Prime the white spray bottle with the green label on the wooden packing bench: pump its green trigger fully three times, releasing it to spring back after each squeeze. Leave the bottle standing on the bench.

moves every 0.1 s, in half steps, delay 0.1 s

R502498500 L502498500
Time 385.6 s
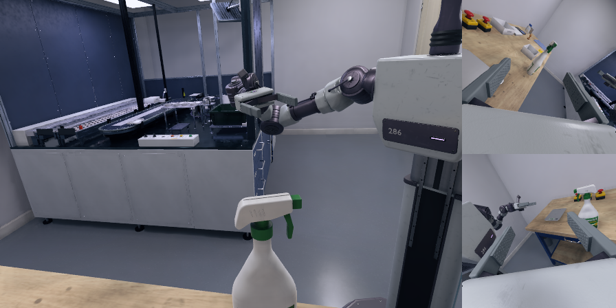C519 R531529432542507410410513459104e541560531 L603552325400507496493460591104e725573353

R500502486504502501500
R494508461510504502500
R487512429518508503500 L502500500
R480514404523510506500
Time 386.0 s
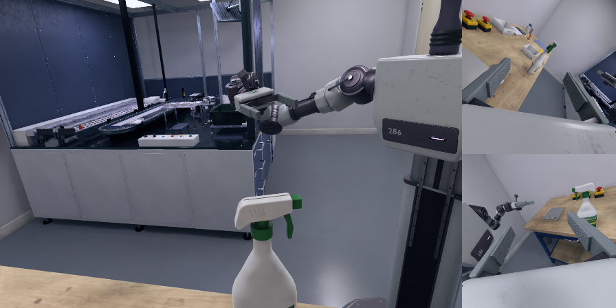C519 R530530427541511409409515461104e539559530 L603552326400508496493460591104e725573353

R477516389527512508500
R475514385529514511500
R475514387528516512500e440442406
R473512387526516516500e447428411
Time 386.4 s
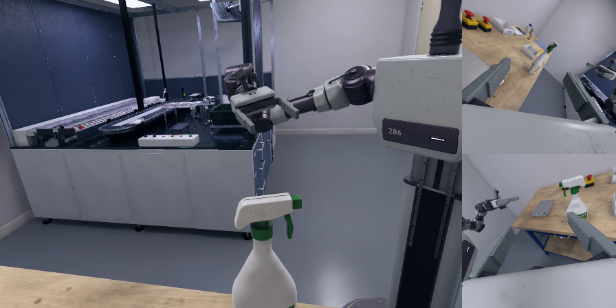C519 R525534406533529410406516470104e527552514 L603552325400508496493460591104e725573353

R471514388525516520500e455422410
R471514388525518522500e464424405
R471518388523520524500e471424400
R471520388520522525500e480434394
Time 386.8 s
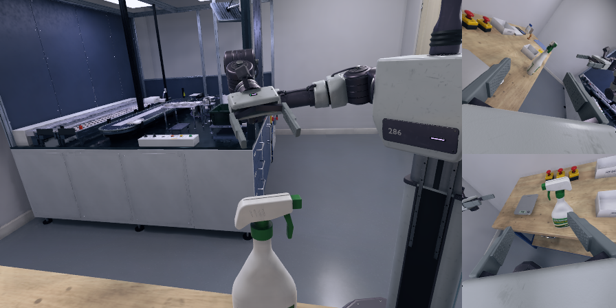C519 R520537384519547414402508483104e518538496 L603552325400508496493460591104e725573353

R472524396518522527500
R476526405516520527500
R481522424513518522500
R486516445507514517500
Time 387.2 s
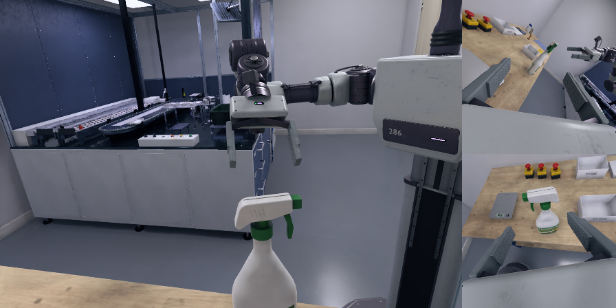C519 R514542363499559419400492495104e515527476 L603552325400508496493460591104e725573353

R492510470504510511500
hold
R500500502500502502500
hold
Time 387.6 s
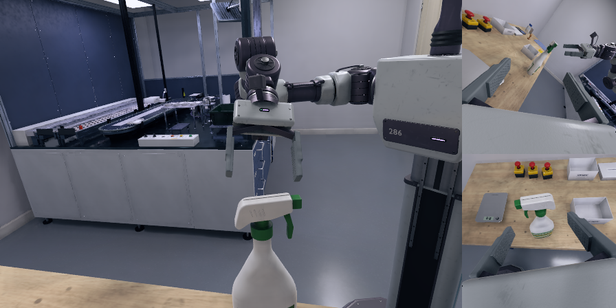C519 R513544357491561421401486500104e516525467 L603552325400508496493460591104e725573353

hold
hold
hold
R501498504
hold
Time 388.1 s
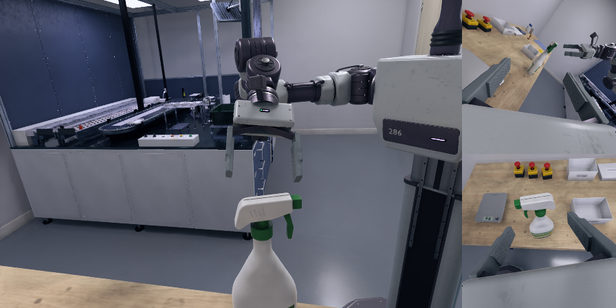C519 R513544357491561421401486501104e516525467 L603552325400508496493460591104e725573353

hold
R501498504
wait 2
R498512486500498500500
R495528467
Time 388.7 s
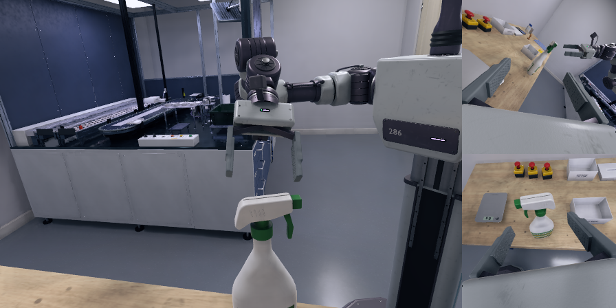C519 R513544357491561421401486500104e516525468 L603552325400507496493460591104e725573353

R492542450500496500500
R490542446500496500500
R494544444
R496544445
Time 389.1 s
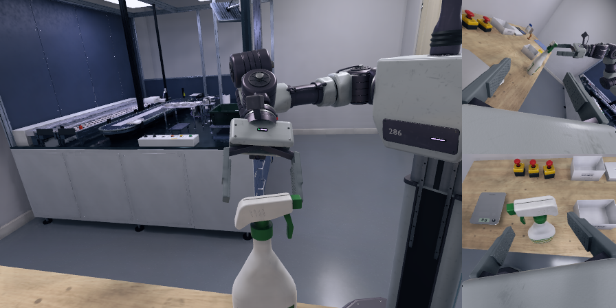C519 R511552347493562422401486498104e517529461 L603552325400508496493460591104e725573353

R498540449
R497534457498500502500
R497524469
R497516479
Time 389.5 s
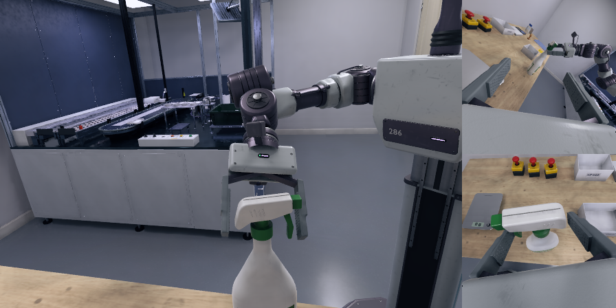C519 R511560337494561421401486497104e520532453 L603552325400508496493460591104e725573353

hold
hold
hold
hold
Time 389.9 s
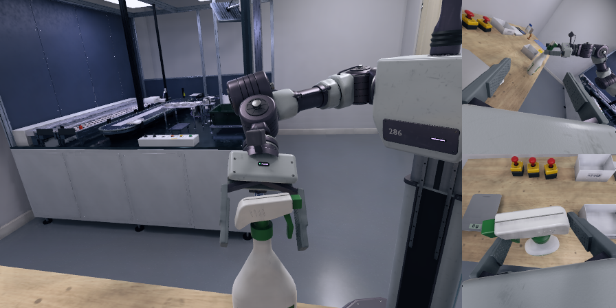C519 R510562335493561421401486497104e521533450 L603552325400508496493460591104e725573353

R502498502
R502498502500500500489
R502500502
R497500504500498500464
R493500505500498502500
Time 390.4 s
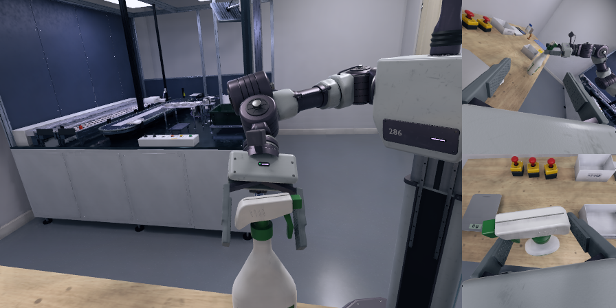C519 R510562335493561421401486497095e521533450 L603552325400508496493460591104e725573353

R491498505499500504473
hold
hold
hold
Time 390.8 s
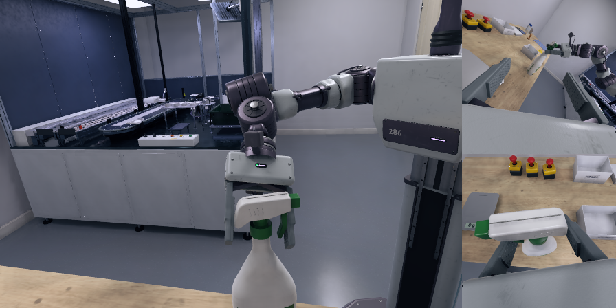C519 R509562335492561421401483497077e521533451 L603552325400508496493460591104e725573353

hold
R501496504
hold
hold
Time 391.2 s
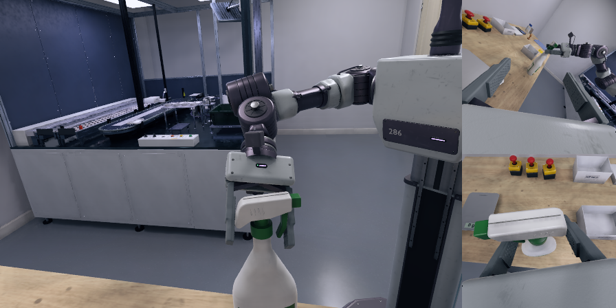C519 R509562335492561421401483497077e521533451 L603552325400508496493460591104e725573353

hold
hold
R503494505
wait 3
R507492505501500496514
R511492506499500494518
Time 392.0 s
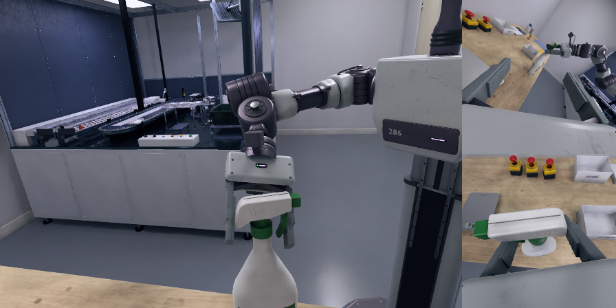C519 R509562335492561421401484497078e521533451 L603552325400508496493460591104e725573353

R509496505
R505502505
hold
R500500502500500500473
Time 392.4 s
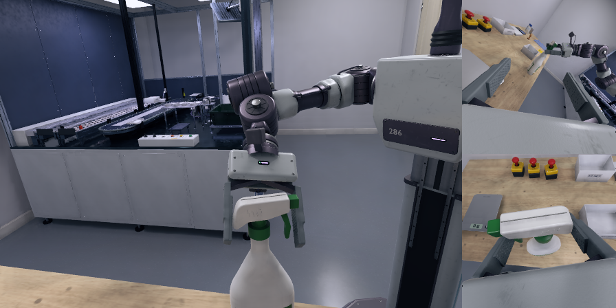C519 R510561335494561421401486497095e521533451 L603552325400507496493460591104e725573353

R495500503502500502500
R491500503501500504500
hold
R497498504
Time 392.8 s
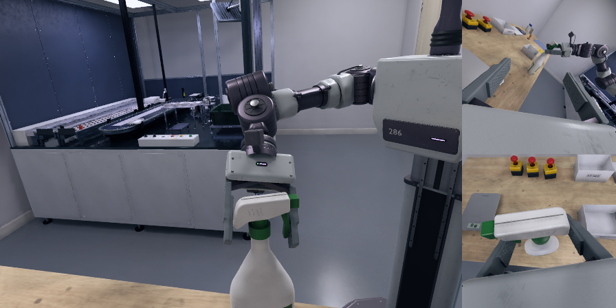C519 R509562335493561421401484497084e521533450 L603552325400508496493460591104e725573353

hold
R501496504498500498490
R501496504498500498490
R501496504498500498490
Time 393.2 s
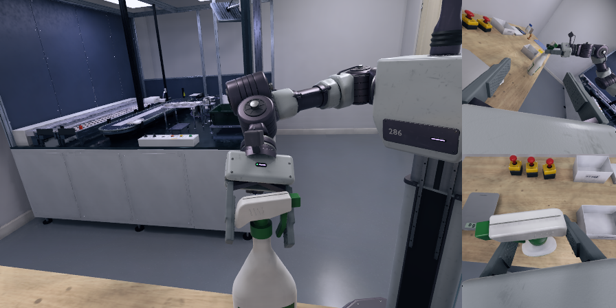C519 R509562335492561421401484497077e521533451 L603552325400507496493460591104e725573353

hold
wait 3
R508496503501500496514
R514494504499500494518
hold
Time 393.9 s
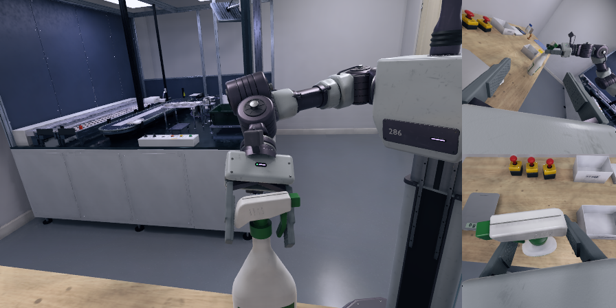C519 R509562335493561421401484497084e521533450 L603552325400508496493460591104e725573353

hold
hold
R500500502500500500473
R495500503500500502500
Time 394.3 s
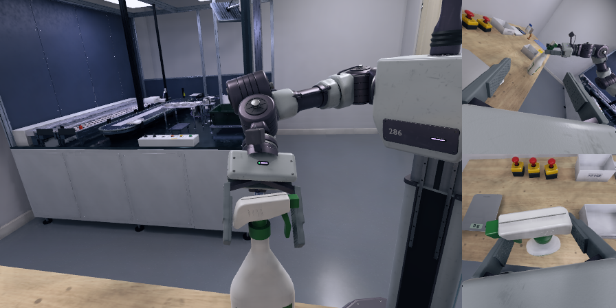C519 R510561335494561421401486497095e521533451 L603552325400508496493460591104e725573353

R493500503499500504500
R493500503
R497498504500500502500
hold
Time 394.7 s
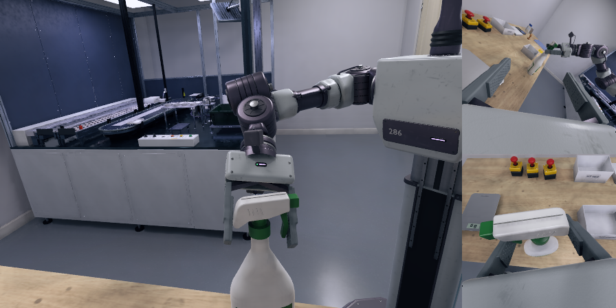C519 R509562335493561421401484497081e521533451 L603552325400508496493460591104e725573353

R503496505500500498490
R501496504500500498490
R503496505500500498490
hold
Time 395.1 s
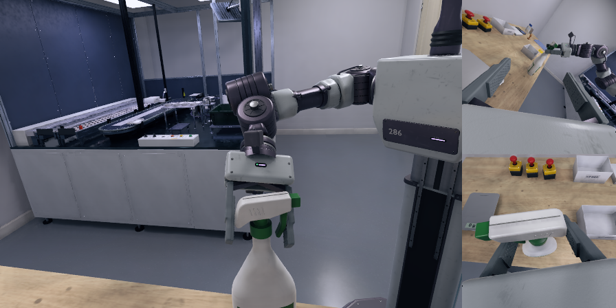C519 R509562335492561421401484497077e520533451 L603552325400508496493460591104e725573353

hold
R501496504
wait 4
R507494505501500496514
R514494504499500494527
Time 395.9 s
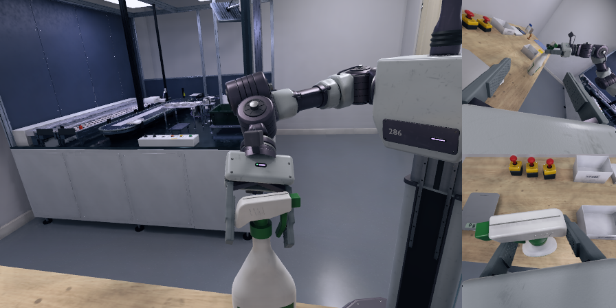C519 R509562335492561421401484497077e521533451 L603552325400508496493460591104e725573353

hold
R503502505500500498500
hold
R501498506
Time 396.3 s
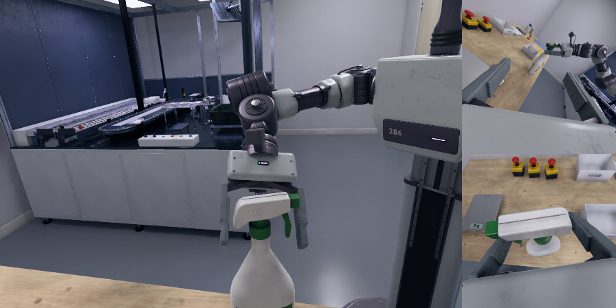C519 R510561335494561421401486497104e521533451 L603552325400507496493460591104e725573353

R503486517
R503474533
R504460551
R506452566
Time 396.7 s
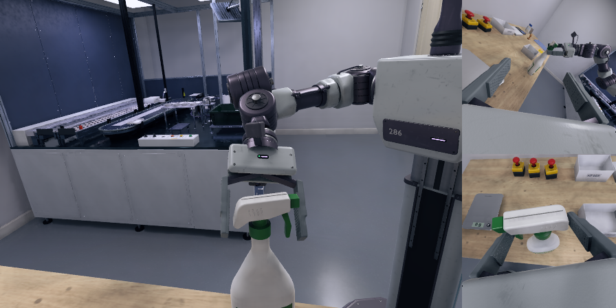C519 R510558339494561421401486497104e520532453 L603552325400507496493460591104e725573353

R506442576
R508438582
R508438580
R506442576
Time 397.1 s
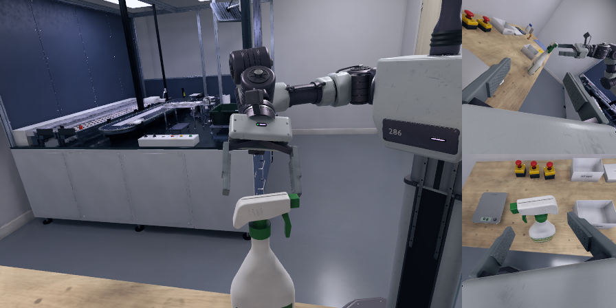C519 R512547353494561421401486497104e517528463 L603552325400507496493460591104e725573353

R506452564
R504462551e498464542
R503478531e499470530
Re500486512 Le498498498
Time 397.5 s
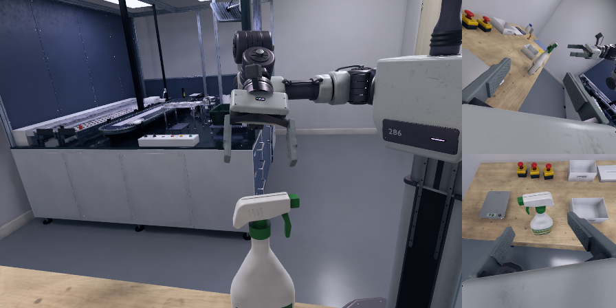C519 R512539364494561421401486497104e515522473 L603552325400507496493460591104e725573353

hold
hold
hold
hold
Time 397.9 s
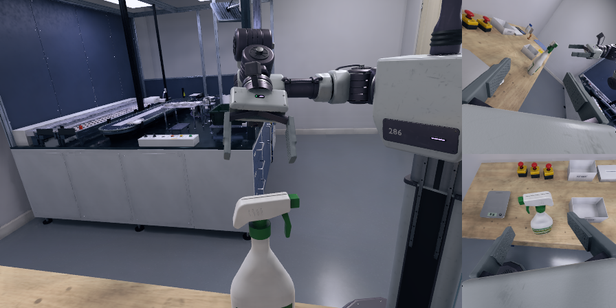C519 R512539365494561421401486497104e515520475 L603552325400508496493460591104e725573353

hold
hold
hold
hold
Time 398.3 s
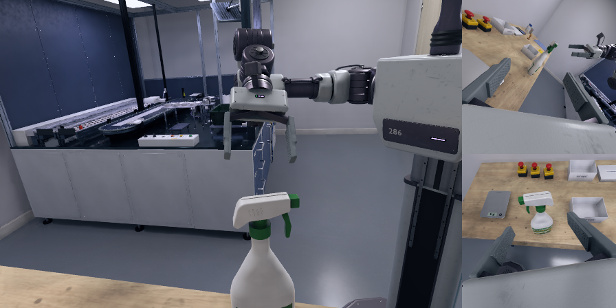C519 R512539365494561421401486497104e515520475 L603552325400507496493460591104e725573353

hold
hold
hold
hold
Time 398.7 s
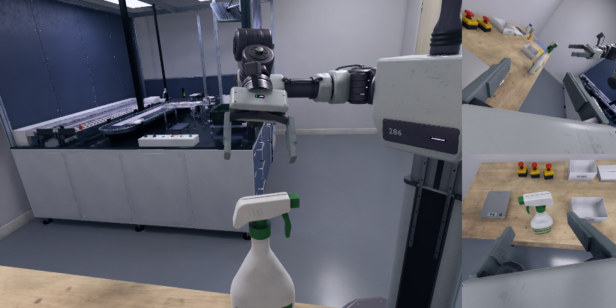C519 R512539365494561421401486497104e515520475 L603552325400508496493460591104e725573353

done
